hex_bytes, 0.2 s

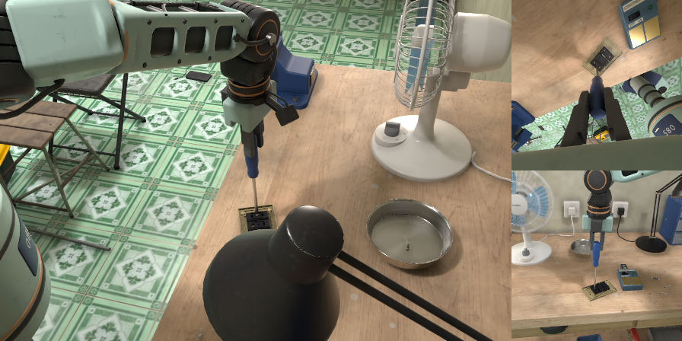R -34 594 666, 0 100 -1, -51 -1 -86, 19. Camera 775, -4 69 72, 100 5 0

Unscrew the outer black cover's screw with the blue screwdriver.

7FB7DD8008037FB248FFF
